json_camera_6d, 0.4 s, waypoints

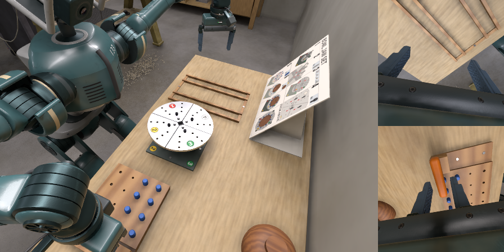R -163 218 397, -5 66 75, -91 -33 24, 34. L 102 -315 843, -4 66 75, -99 8 -13, 106. Base. Camera 617, 5 -67 -75
{"right": {"position": [-0.163, 0.218, 0.397], "rotation": [-0.403, 0.671, -0.622, -0.914, -0.329, 0.238], "gripper": 0.034}, "left": {"position": [0.102, -0.315, 0.843], "rotation": [0.148, 0.746, -0.649, -0.988, 0.084, -0.129], "gripper": 0.106}, "base": [0.000, 0.000, 0.000]}

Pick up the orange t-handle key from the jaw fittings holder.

{"right": {"position": [-0.164, 0.267, 0.450], "rotation": [-0.410, 0.668, -0.621, -0.911, -0.336, 0.241], "gripper": 0.034}, "left": {"position": [0.102, -0.315, 0.843], "rotation": [0.148, 0.746, -0.649, -0.988, 0.084, -0.129], "gripper": 0.106}, "base": [0.000, 0.000, 0.000]}
